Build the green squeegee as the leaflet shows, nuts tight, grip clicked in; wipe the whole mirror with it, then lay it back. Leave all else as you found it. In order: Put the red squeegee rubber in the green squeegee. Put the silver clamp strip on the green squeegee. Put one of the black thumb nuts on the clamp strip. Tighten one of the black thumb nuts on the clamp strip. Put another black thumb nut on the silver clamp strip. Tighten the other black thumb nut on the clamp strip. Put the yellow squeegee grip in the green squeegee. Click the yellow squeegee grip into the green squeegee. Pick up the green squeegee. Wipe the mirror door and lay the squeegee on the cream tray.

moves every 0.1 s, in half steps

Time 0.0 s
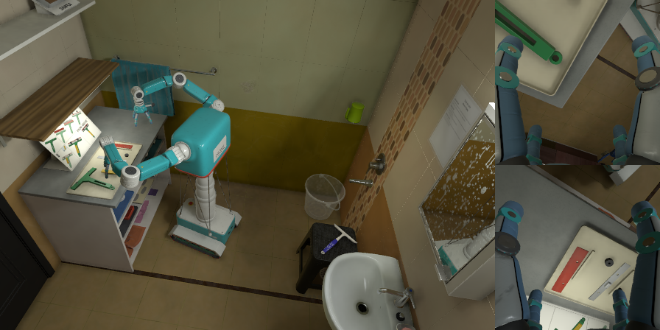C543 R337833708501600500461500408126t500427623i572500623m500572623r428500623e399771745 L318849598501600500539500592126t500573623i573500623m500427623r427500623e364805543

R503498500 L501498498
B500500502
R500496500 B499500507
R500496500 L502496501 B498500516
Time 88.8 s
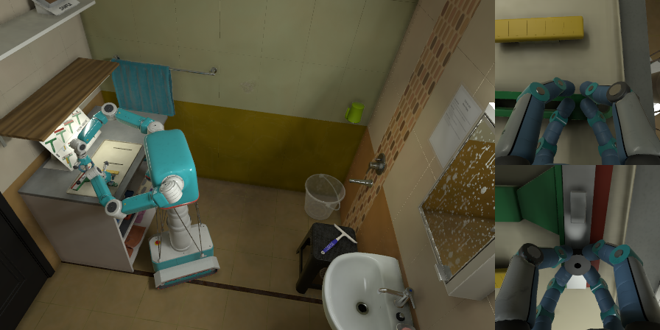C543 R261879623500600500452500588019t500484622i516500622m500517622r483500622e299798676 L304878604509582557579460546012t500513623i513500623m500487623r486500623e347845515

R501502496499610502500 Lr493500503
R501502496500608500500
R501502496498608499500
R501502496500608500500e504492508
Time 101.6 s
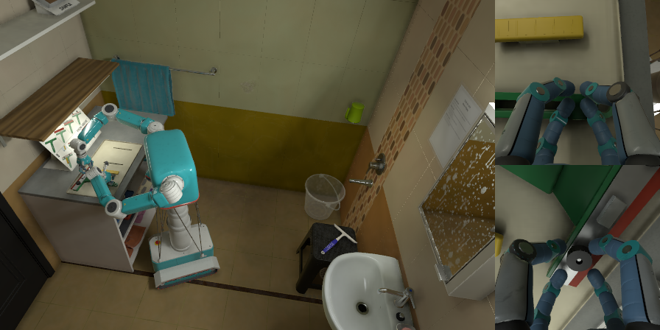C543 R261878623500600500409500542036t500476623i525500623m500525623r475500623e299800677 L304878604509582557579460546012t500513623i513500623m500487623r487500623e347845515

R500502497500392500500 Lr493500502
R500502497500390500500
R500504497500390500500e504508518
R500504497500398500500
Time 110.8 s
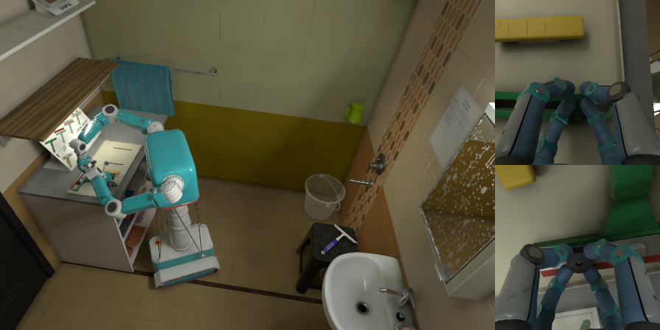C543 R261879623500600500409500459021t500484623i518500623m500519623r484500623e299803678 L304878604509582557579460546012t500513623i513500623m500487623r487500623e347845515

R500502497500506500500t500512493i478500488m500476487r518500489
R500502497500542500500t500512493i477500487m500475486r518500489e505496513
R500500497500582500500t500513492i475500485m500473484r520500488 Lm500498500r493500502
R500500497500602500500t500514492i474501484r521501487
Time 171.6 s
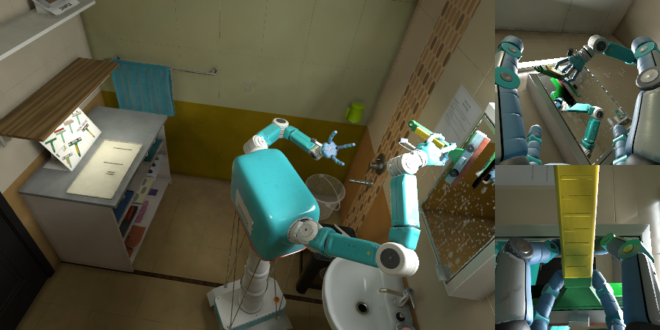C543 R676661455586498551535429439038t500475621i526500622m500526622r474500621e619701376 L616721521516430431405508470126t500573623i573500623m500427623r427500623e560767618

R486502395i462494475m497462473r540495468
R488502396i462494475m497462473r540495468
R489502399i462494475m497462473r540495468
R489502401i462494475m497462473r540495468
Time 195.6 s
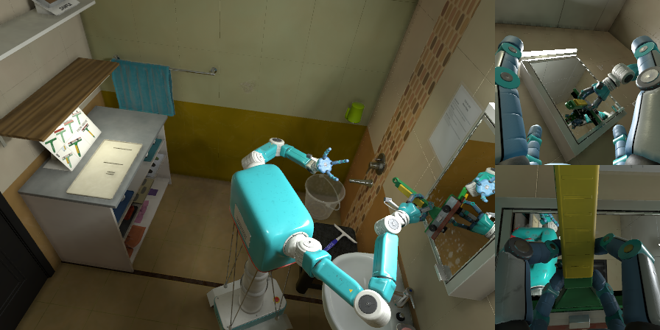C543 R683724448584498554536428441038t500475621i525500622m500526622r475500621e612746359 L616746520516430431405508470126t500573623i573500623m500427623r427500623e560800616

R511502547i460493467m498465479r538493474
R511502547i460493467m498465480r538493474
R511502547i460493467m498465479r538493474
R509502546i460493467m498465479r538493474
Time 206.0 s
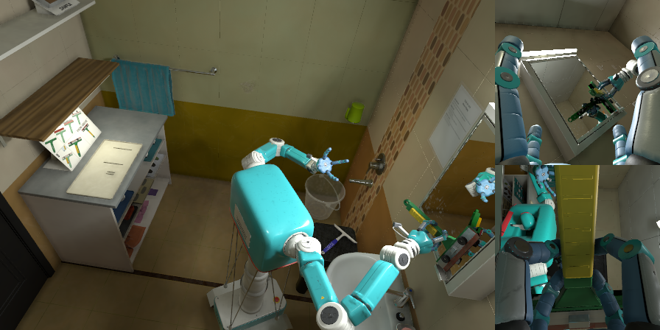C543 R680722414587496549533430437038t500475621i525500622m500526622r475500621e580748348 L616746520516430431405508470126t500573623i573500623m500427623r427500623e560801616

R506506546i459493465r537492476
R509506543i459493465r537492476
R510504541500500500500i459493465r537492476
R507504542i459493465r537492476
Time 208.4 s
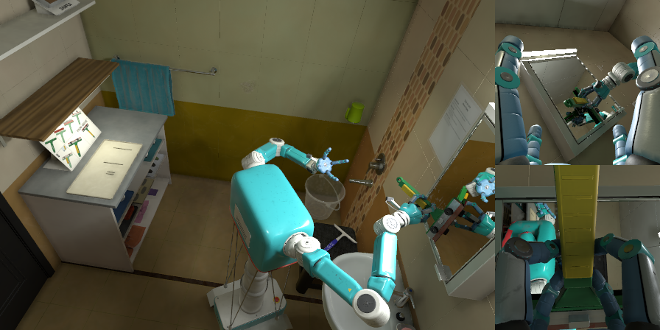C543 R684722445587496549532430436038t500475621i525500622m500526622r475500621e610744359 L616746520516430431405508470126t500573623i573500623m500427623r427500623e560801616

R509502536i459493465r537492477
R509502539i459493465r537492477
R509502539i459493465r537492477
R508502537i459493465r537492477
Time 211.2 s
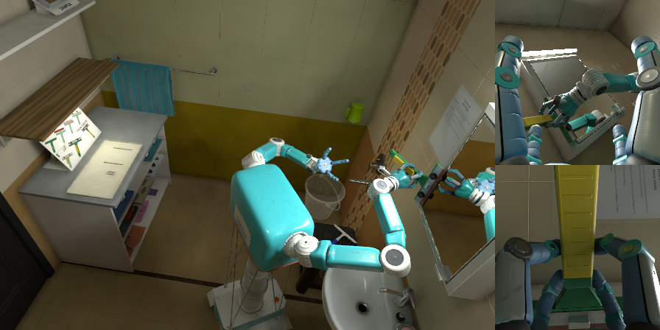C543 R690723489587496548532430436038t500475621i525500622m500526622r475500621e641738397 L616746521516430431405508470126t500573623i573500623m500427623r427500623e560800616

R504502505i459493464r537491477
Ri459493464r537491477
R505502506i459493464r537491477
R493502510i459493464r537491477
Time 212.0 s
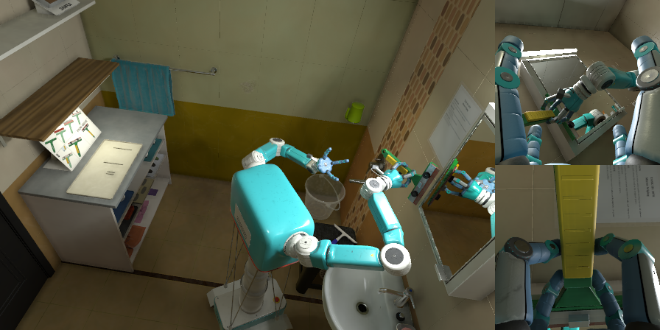C543 R683723490587496549532430437038t500475621i525500622m500526622r475500621e640736397 L616746521516430431405508470126t500573623i573500623m500427623r427500623e560800616

R455494439500492500500i459493465r537491477
R460492418500490500500i459493465r537491477
R459492412498490499500i459493465r537491477
R458492414498490499500i459493465r537491477
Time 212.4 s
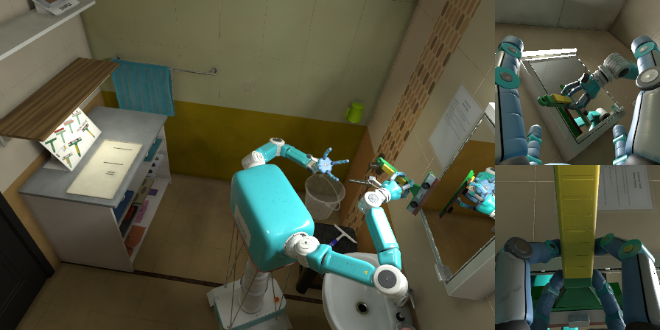C543 R672721470583496555537430439038t500475621i525500622m500526622r475500621e629737378 L616746520516430431405508470126t500573623i573500623m500427623r427500623e560800616

R460492415500490500500i459493465r537491477
R461492416499490502500i459493465r537491477
R461492413499492502500i459493465r537491477
R461492416500492500500i459493465r537491477
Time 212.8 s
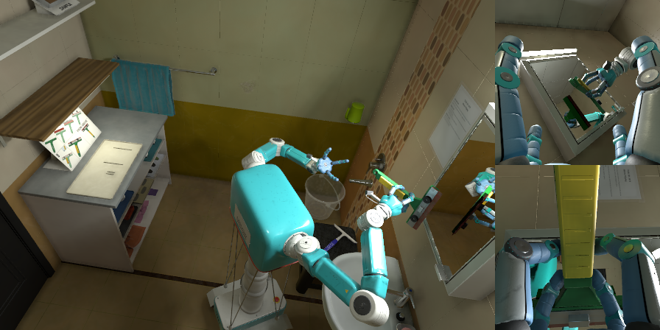C543 R663719450579496561541430442038t500475621i525500622m500526622r475500621e607742358 L616746520516430431405508470126t500573623i573500623m500427623r427500623e560800616

R462492419499490502500i459493465r537491477e346552430
R462492419497490500500i459493465r537491477e352558446
R464490420500490500500i459493465r537491477e369562463
R465490418500492500500i459493465r537491477e393572475
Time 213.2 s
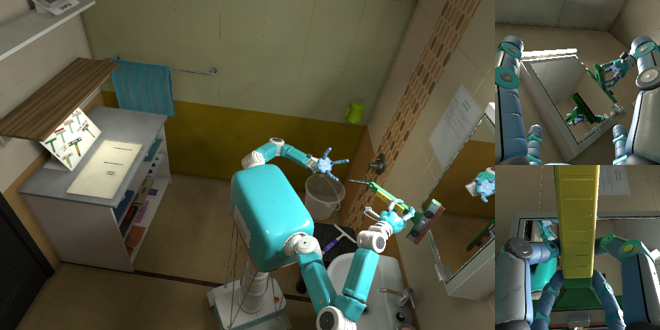C543 R655717433575496566545430445038t500475621i525500622m500526622r475500621e582752347 L616746520516430431405508470126t500573623i573500623m500427623r427500623e560800616

R465492421500492500500i459493465r537491477
R469494434500492500500i459493465r537491477
R475496448500494500500i459493465r537491477
R483498466i459493465r537491477
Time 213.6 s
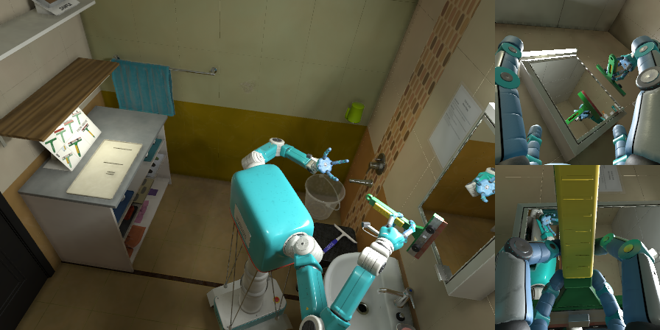C543 R648716416571495570548430447038t500475621i525500622m500526622r475500621e570764345 L616746520516430431405508470126t500573623i573500623m500427623r427500623e560800616

R488496479497498500500i459493465r537491477
R495496494497498500500i459493465r537491477
R499498502i459493465r537491477
Ri459493465r537491477
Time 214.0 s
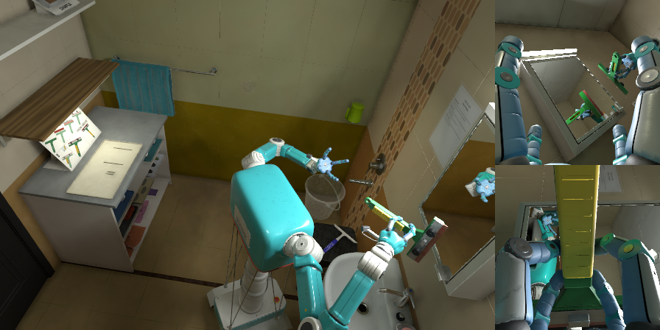C543 R646715413570496571549430448038t500475621i525500622m500526622r475500621e569767345 L616746520516430431405508470126t500573623i573500623m500427623r427500623e560800616

Ri459493465r537491477
R501498508i459493465r537491477 L501504508
R501504513497500500500i459493465r537491477 L499506519500496503500
R502512518493498503500i459493465r537491477 L494510533501494506500
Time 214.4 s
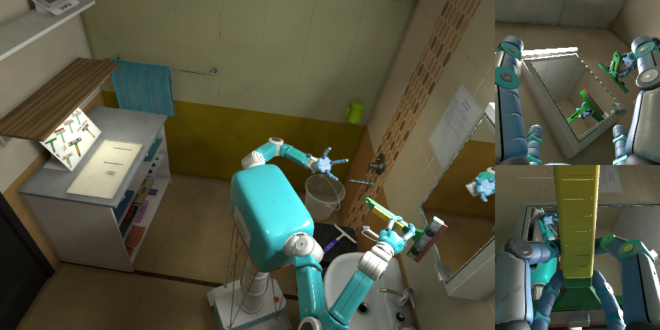C543 R646716413570497572549430449038t500475621i525500622m500526622r475500621e569767345 L615747522518430431406507468126t500573623i573500623m500427623r427500623e559800617

R501520526487496505500i459493465r537491477 L490516549501492508500
R501526533481492506500i459493465r537491477 L486520564502490511500
R499534539477490508500i459493465r537491477 L485522573502488511500
R502540543473490510500i459493465r537491477 L484522574501488513500
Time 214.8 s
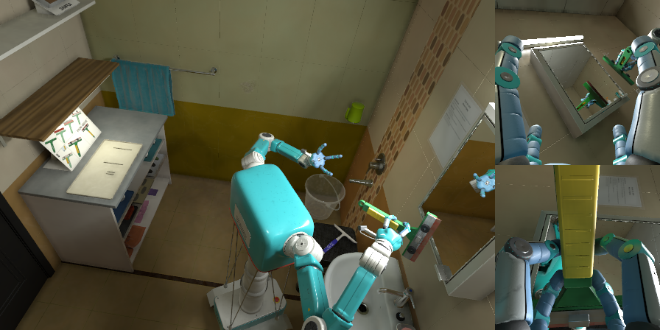C543 R646722418566509575555426460038t500475621i525500622m500526622r475500621e572765345 L613750533527433431408501462126t500573623i573500623m500427623r427500623e545798623

R502544546472490512500i459493465r537491477 L484522577502488514500
R501546547472490512500i459493465r537491477 L484524577502486514500
R501546547471490509500i459493465r537491477 L484524577502486514500
R502544546471490509500i459493465r537491477 L484524577501486513500
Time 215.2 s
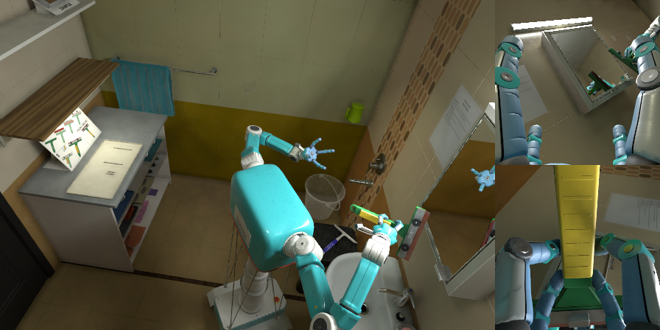C543 R646734428557532576564425483038t500475621i525500622m500526622r475500621e578760346 L609755550543439433413492452126t500573623i573500623m500427623r427500623e526790629

R502544546472488512500i459493465r537491477 L484522577501488513500
R502544546472488512500i459493465r537491477 L484522577502488514500
R502544546471490509500i459493465r537491477 L486522571501488513500
R501546547471490509500i459493465r537491477 L486520564500488510500
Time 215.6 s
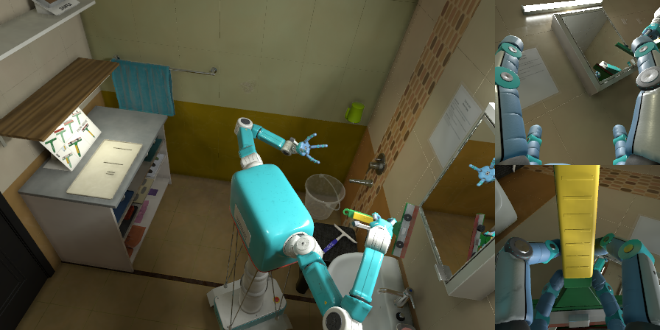C543 R645744436548551571570429504038t500475621i525500622m500526622r475500621e587753348 L605759565554445437419484444126t500573623i573500623m500427623r427500623e510778629

R501546547473488510500i459493465r537491477 L491516550501490508500
R502546548472488512500i459493465r537491477 L496512537501494506500
R504546547470490511500i459493465r537491477 L499508522
R504546547471490509500i459493465r537491477
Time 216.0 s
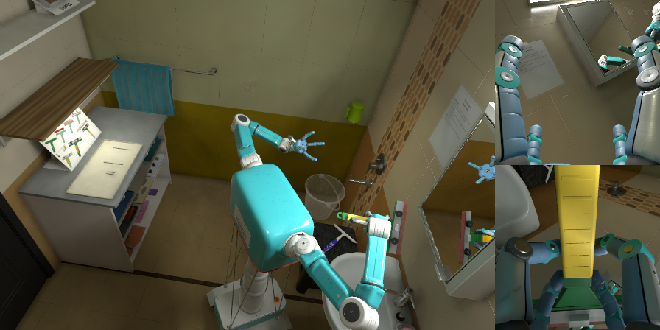C543 R645755445537569562574438525038t500475621i525500622m500526622r475500621e599745353 L604760571558447438421482441126t500573623i573500623m500427623r427500623e505772628

R501548547473488510500i459493465r537491477
R501546547472488512500i459493465r537491477
R501546547472490512500i459493465r537491477
R504546547473490510500i459493465r537491477
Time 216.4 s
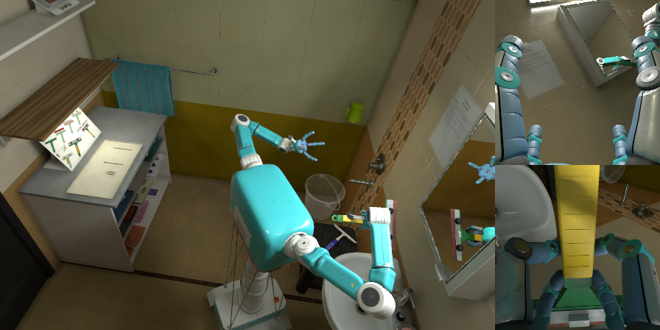C543 R645765454526583549576451542038t500475621i525500622m500526622r475500621e614740363 L604760570558447438421482441126t500573623i573500623m500427623r427500623e505772628

R502548546473488510500i459493465r537491477e532488530
R501548547473488510500i459493465r537491477
R501546547471488509500i459493465r537491477
R501548547471490509500i459493465r537491477
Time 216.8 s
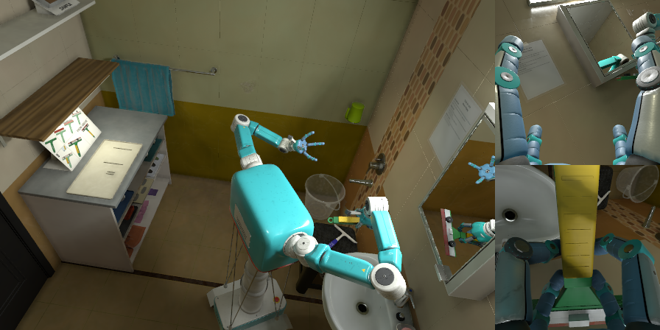C543 R645776462515593532575468558038t500475621i525500622m500526622r475500621e626734376 L604760570558447438421482441126t500573623i573500623m500427623r427500623e505772628

R502548546473490510500i459493465m501466479r537491477
R502548546473488510500i459493465m501466479r537491477
R502546546474488509500i459493465m501466479r537491477
R500544544476490510500i459493464m501466479r537491476e526506546
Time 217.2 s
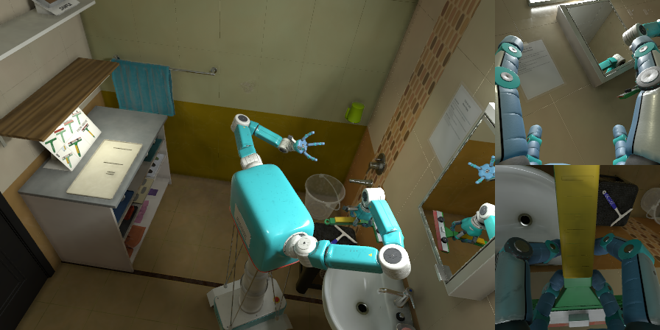C543 R645786471506599514571486569038t500475621i525500622m500526622r475500621e637733394 L604760570558447438421482441126t500573623i573500623m500427623r427500623e505772628

R499538539479492509500i459493465m501466479r537491476
R500532532481492506500i459493465m501466479r537491477
R503524524488494504500i459493465m501466479r537491477
R503516517492496501500i459493465m501466479r537491477
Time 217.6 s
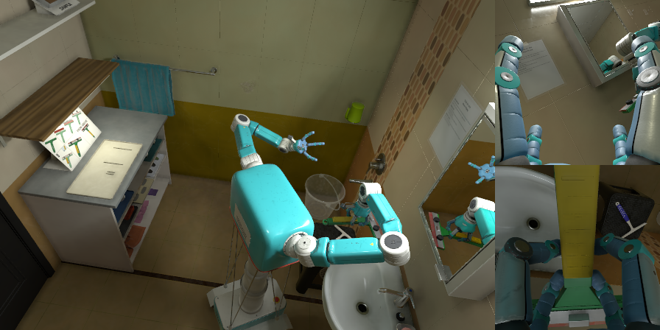C543 R644792476501600502568498573038t500475621i525500622m500526622r475500621e642734407 L604760571558447438421482441126t500573623i573500623m500427623r427500623e505772628

R502510511i459493465m501466479r537491476
Ri459493465m501466479r537491476
R502500504500500500500i459493465m501466479r537491477
Ri459493465m501466479r537491477
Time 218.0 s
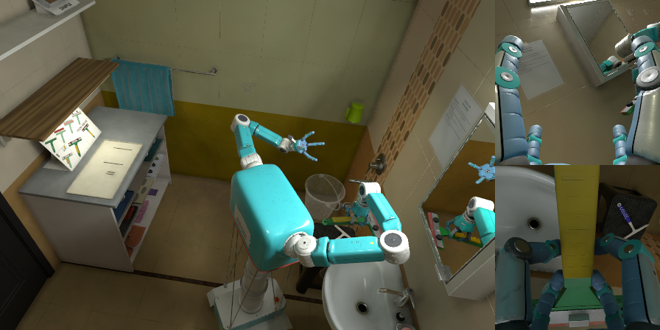C543 R644793476501600500568499574038t500475621i525500622m500526622r475500621e643734409 L604760570558447438421482441126t500573623i573500623m500427623r427500623e505772628

Ri459493465m501466479r537491476
Ri459493465m501466479r537491476
R502502504i459493465m501466479r537491476 L500504507
Ri459493465m501466479r537491477 L497504508
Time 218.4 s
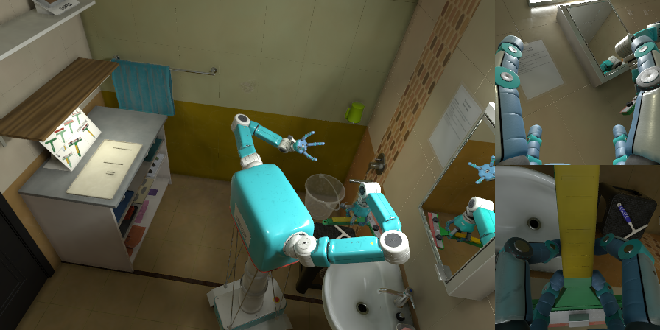C543 R644793476501600500568499574038t500475621i525500622m500526622r475500621e643734408 L604760570558447438421482441126t500573623i573500623m500427623r427500623e505772628

Ri459493465m501466479r537491477
Ri459493465m501466479r537491476
R502502504i459493465m501466479r537491476
Ri459493465m501466479r537491476
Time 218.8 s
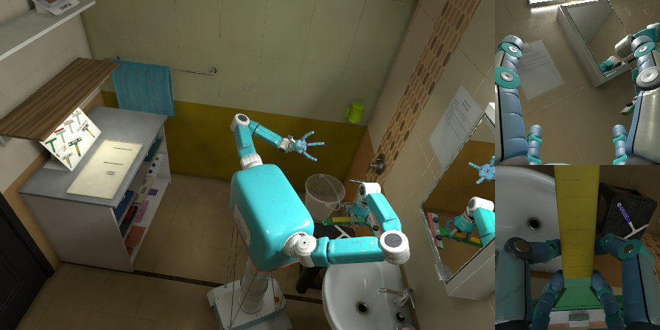C543 R644793476501600500568499574038t500475621i525500622m500526622r475500621e643734408 L604760571558447438421482441126t500573623i573500623m500427623r427500623e504771628

R502504504i459493465m501466479r537491476 L503506507
R502510504i459493465m501466479r537491476e503534465 L503514507e515528503
R502522504499500502500i459493465m501466479r537491476e510562465 L500526507e512544504
R502534504i459493465m501466479r537491476e512578466 L501536506e510560503
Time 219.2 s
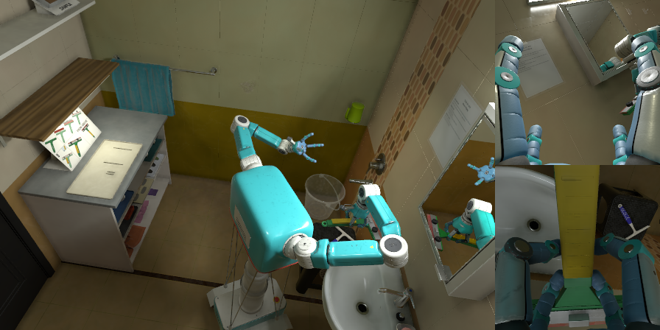C543 R644796476500600500568500574038t500475621i525500622m500526622r475500621e644740408 L604763571558447438421482441126t500573623i573500623m500427623r427500623e504774628

R502544504i459493465m501466479r537491476e510580465 L503546507e512572504
R501554506i459493465m501466479r537491476e510584465 L501556508e512578504
R501552506i459493465m501466479r537491476e508578469 L500554507e512576504
R501546506i459493465m501466479r537491476e503568468 L500548507e512568504
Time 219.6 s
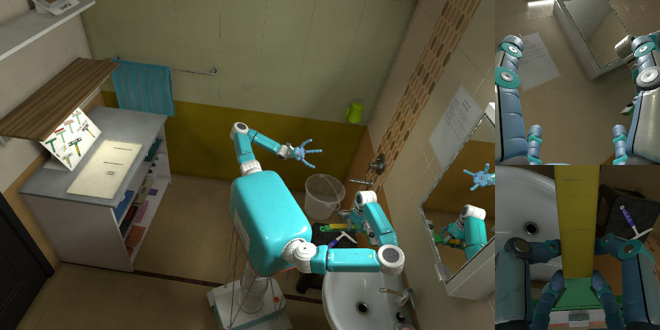C543 R644806476500600500568500574038t500475621i525500622m500526622r475500621e648757408 L604774571558447438421482441126t500573623i573500623m500427623r427500623e504786628

R502540504i459493465m501466479r537491476e502564467 L501544506e513564502
R500540503i459493465m501466479r537491476e502562467 L503542507499498502500e513562502
R502536504i459493465m501466479r537491476e499554467 L503540507e513558502
R502538504i459493465m501466479r537491476e500558468 L500542507e513560502
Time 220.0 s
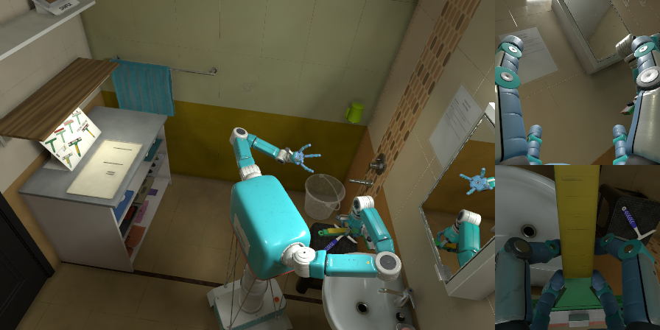C543 R645816476500600500568500574038t500475621i525500622m500526622r475500621e649769409 L604783571559447439422482441126t500573623i573500623m500427623r427500623e504796628

R501536506i459493465m501466479r537491476e500554468 L500538507e513556502
R501532506i459493465m501466479r537491476e498546469 L500534507e515550503
R501538506i459493465m501466479r537491476e499556470 L501540506e515558503
R502540504i459493465m501466479r537491476e502562470 L501544506e514564505
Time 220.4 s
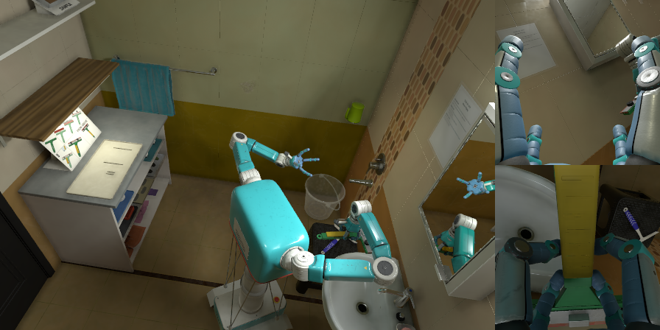C543 R644824476500600500568500574038t500475621i525500622m500526622r475500621e650779409 L604791571559447439422482441126t500573623i573500623m500427623r427500623e504804628

R502536504i459493465m501466479r537491476e499556470 L501540506e515558503
R502538504i459493465m501466479r537491476e499558470 L500540507e513558502
R500546503i459493465m501466479r537491476e502570472 L498548506e513568502
R502544504i459493465m501466479r537491476e502568472 L498546506e513566502
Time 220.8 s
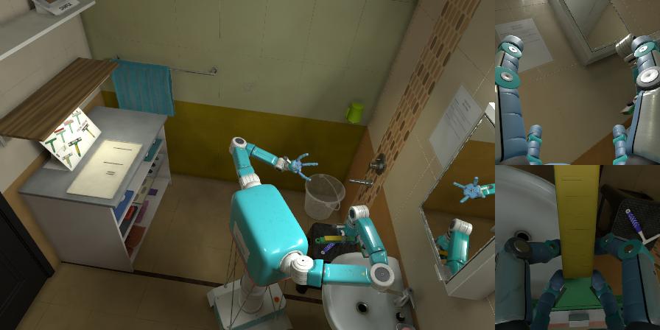C543 R645833476500600500568500574038t500475621i525500622m500526622r475500621e652792410 L604800571559447439422482441126t500573623i573500623m500427623r427500623e503815628

R501534506i459493465m501466479r537491476e501562474 L500536507e513560502
R499522504i459493465m501466479r537491476e502554477 L500526507e512552504
R499512504i459493465m501466479r537491476e500540476 Le513538502
Ri459493465m501466479r537491476e498522472
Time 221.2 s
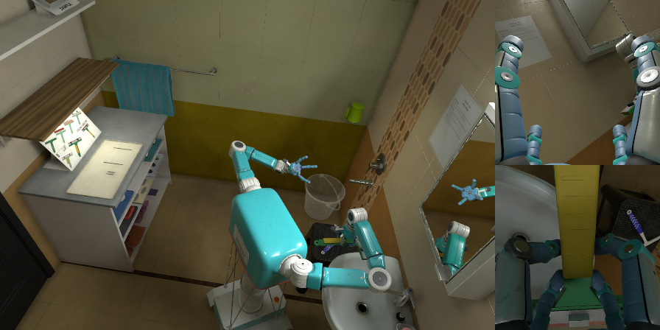C543 R644837476500600500568500574038t500475621i525500622m500526622r475500621e653802411 L604804571559447439422482441126t500573623i573500623m500427623r427500623e503822628

Ri459493465m501466479r537491476
Ri459493465m501466479r537491476
R502502504i459493465m501466479r537491476
Ri459493465m501466479r537491476
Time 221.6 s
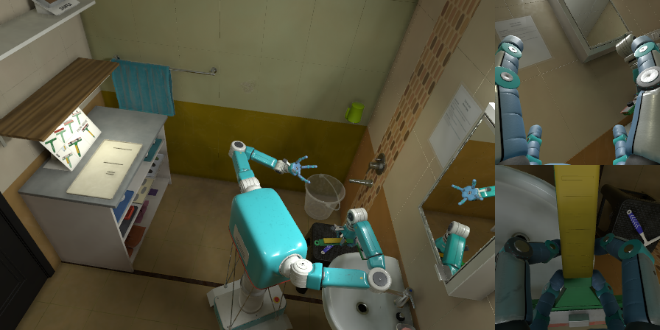C543 R644837476500600500568500574038t500475621i525500622m500526622r475500621e654803411 L604804571559447439422482441126t500573623i573500623m500427623r427500623e503822628

Ri459493465m501466479r536491476 B500500504
Ri459493465m501466479r536491476 B498500512
Ri459493465m501466479r536491476 B496500525
Ri459493465m501466479r536491476 L494504505 B495500538
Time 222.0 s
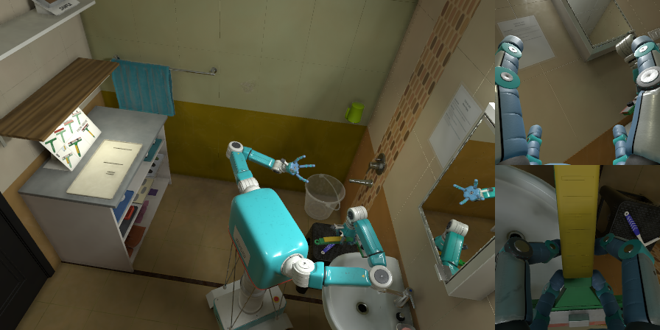C543 R644837480500600500564500577038t500475621i525500622m500526622r475500621e655803414 L600804573562447441424482437126t500573623i573500623m500427623r427500623e498822626

R495498504i459493465m501466479r536491476 B495502546
Ri459493465m501466479r536491476 B494503556
Ri459493465m501466479r536491476 B493505566
R499500502i459493465m501466479r536491476 L496502502 B493507573
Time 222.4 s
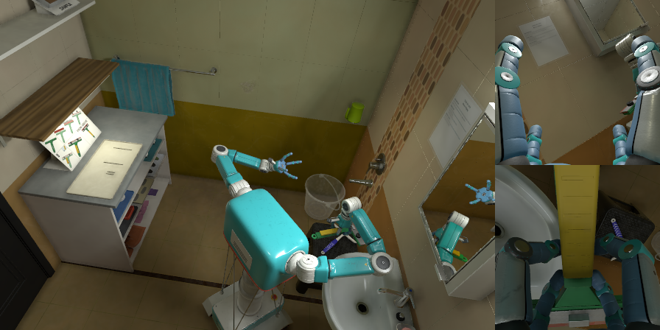C543 R640837495500600500552500586038t500475621i525500622m500526622r475500621e662803428 L582805579570447452435481426126t500573623i573500623m500427623r427500623e476822615

R503500495i459493465m501466479r536491476 B492510579
Ri459493465m501466479r536491476 B492512584
Ri459493465m501466479r536491476 B492514589
Ri459493465m501466479r536491476 L498498503 B492515593
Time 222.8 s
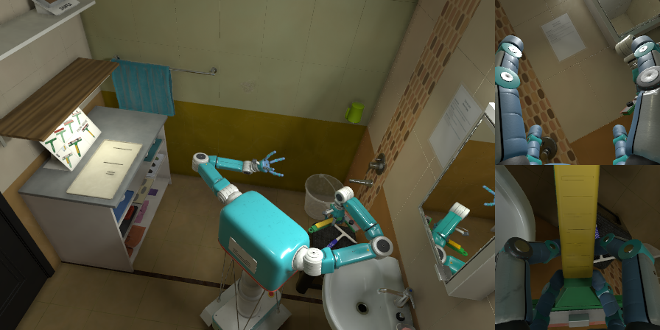C543 R635837511500600500533500594038t500475621i525500622m500526622r475500621e670804447 L560804581578447467452482414126t500573623i573500623m500427623r427500623e449824597

Ri459493465m501466479r536491476 B491517591
Ri459493465m501466479r536491476 B488515594
Ri459493465m501466479r536491476 B487512598
Ri459493465m501466479r536491476 B486510600
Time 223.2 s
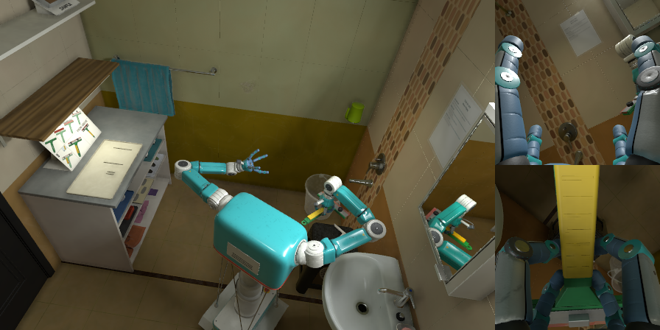C543 R623837528500600501516499599038t500475621i525500622m500526622r475500621e670804472 L537804584583447481468482407126t500573623i573500623m500427623r427500623e427824581

R501500513i459493465m501466479r536491476 B485507591
Ri459493465m501466479r536491476 B486505579
Ri459493465m501466479r536491476 B489502564
R503500507i459493465m501466479r536491476 L504502508 B493500544
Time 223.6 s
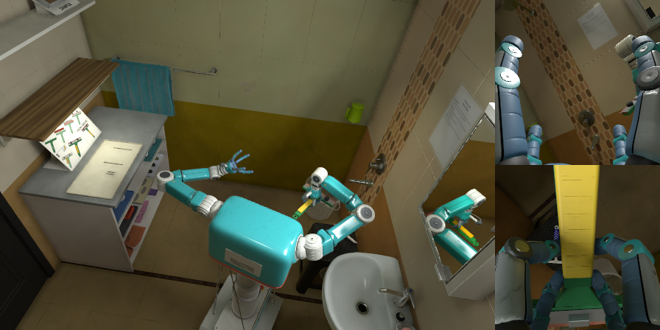C543 R609837541500600500499500600038t500475621i525500622m500526622r475500621e664804495 L515804581585447496484481403126t500573623i573500623m500427623r427500623e406825559

Ri459493465m501466478r536491476 B497498525
R504498501i459493465m501466478r536491476 L507500505 B501497513
Ri459493465m501466478r536491476 B504496510
R502498504i459493465m501466478r536491476 B507496514
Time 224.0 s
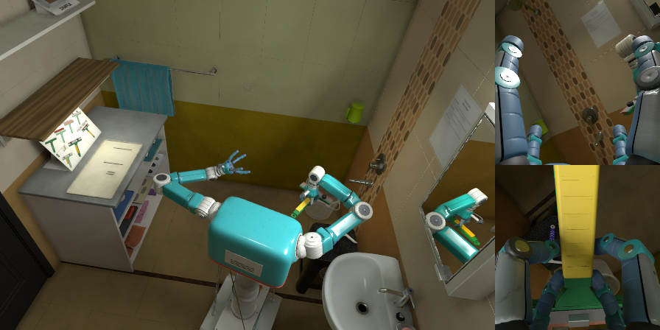C543 R608837543500600500496500600038t500475621i525500622m500526622r475500621e662804500 L512804581585447498486482403126t500573623i573500623m500427623r427500623e402826554

Ri459493465m501466478r536491476 B511496520
Ri459493465m501466478r536491476 B514496526
R500498507i459493465m501466478r536491476 B516495533
Ri459493465m501466478r536491476 B518495541
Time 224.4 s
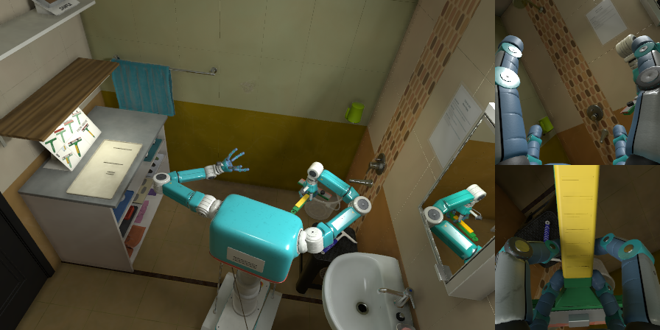C543 R607837551500600500493500600038t500475621i525500622m500526622r475500621e663804509 L510804586585447501490482402126t500573623i573500623m500427623r427500623e402826555

R498496503i459493465m501466478r536491476 B520495552
Ri459493465m501466478r536491476 B523495561
Ri459493465m501466478r536491476 B525495567
Ri459493465m501466478r536491476 L496494488 B528495577
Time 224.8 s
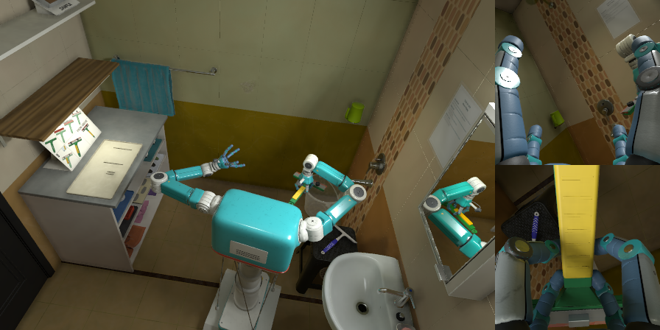C543 R603837565500600500486500599038t500475621i525500622m500526622r475500621e663804527 L504805594585447507496481402126t500573623i573500623m500427623r427500623e399825554

R506496495i459493465m501466478r536491476 B534496593
Rt500528484i459493466m501466479r536491477 B538495594
Ri459493466m501466479r536491477 B537491585
Ri459493465m501466478r536491476 B538492587
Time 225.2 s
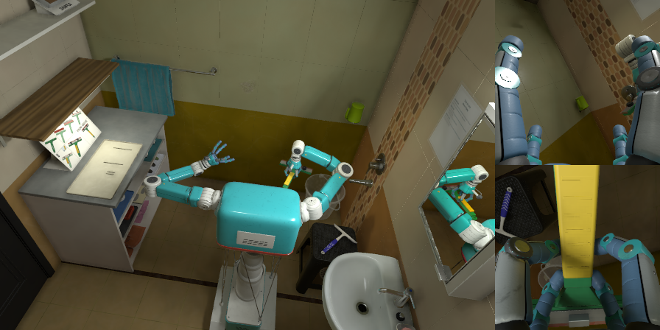C543 R589839598500600499465501594038t500475621i525500622m500526622r475500621e655804565 L487806605581448525517480404126t500573623i573500623m500427623r427500623e390824541

Ri459493465m501466478r536491476 L500484458 B540496588
Ri459493465m501466478r536491476 B543500591
Ri459493465m501466478r536491476 B544502590
Ri459493465m501466478r536491476 B549502596
